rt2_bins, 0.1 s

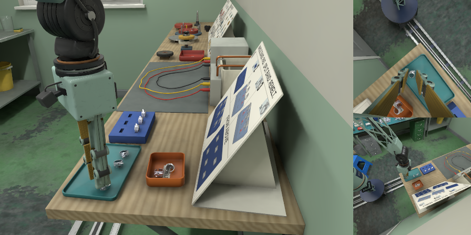R 681 -360 900, 0 1 -100, 75 66 0, 29. Base. Camera 172 -602 1295, 89 11 -44, 11 -99 -2

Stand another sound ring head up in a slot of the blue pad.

0 128 128 125 128 128 129 213 128 128 128
